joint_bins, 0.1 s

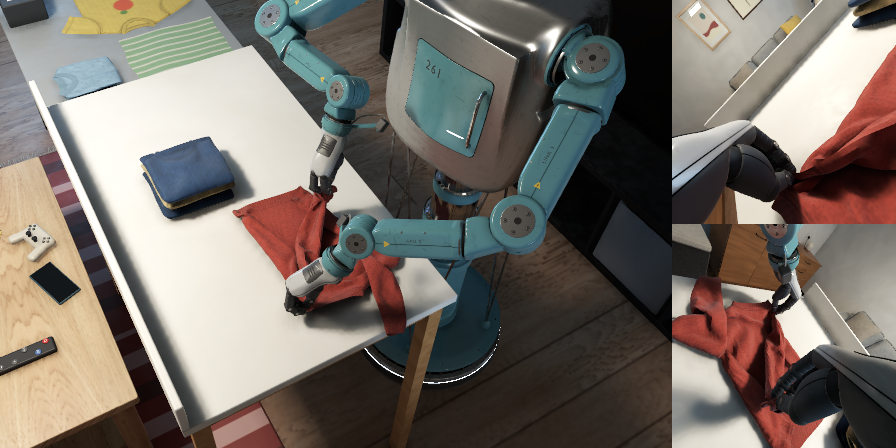R joints 50 41 -82 130 24 -86 72, 338 -111 97, -13 -5 -99, 96 22 -14, 0, tips 11 49 121, 22 55 124, 4 56 125. L joints 57 19 -81 72 33 -48 46, 548 58 27, -1 0 -100, -93 36 0, 0, tips 13 -48 121, 21 -55 125, 5 -57 125. Torso joints 419. Base. Camera 1027 643 1171, -45 -47 -76, -75 66 3

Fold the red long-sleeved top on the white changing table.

126 127 130 128 125 122 137 0 128 128 128 128 128 128 128 128 128 128 128 128 128 128 128 128 0 128 128 128 128 128 128 128 128 128 128 128 128 128
